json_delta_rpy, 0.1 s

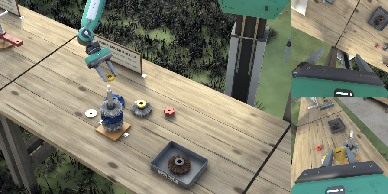R 506 -521 250, 41 67 -62, 85 -52 0, 42. L 475 249 486, 0 0 -100, 0 -100 0, 110. Camera 1862 149 1518, -69 -26 -68, -32 95 -3

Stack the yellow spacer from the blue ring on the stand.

{"right": {"position": {"x": 11.8, "y": 4.2, "z": 16.8}, "rotation": {"roll": 0.0, "pitch": 0.1, "yaw": -0.1}, "grip": 0.30}}
